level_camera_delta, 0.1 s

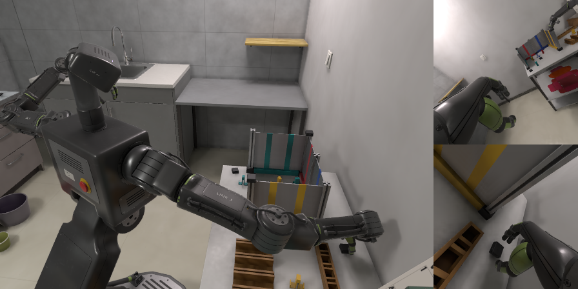R 439 754 639, 21 98 -2, 9 0 100, 47, tips 15 16 124, 24 78 125, 6 78 125, -10 40 66, -21 40 59. L -501 455 1207, 34 94 3, -94 35 -7, 44, tips 15 -17 124, 23 -76 125, 6 -76 125, -10 -40 66, -21 -39 60. Base. Camera 793, 0 50 87, 100 0 0

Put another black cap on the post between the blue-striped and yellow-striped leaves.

R499504500500500500499t500503500i500498500m500498500r500500500l500500500 L500500500500500500501t500500500i500500500m500500500r500500500l500500500 B500500500
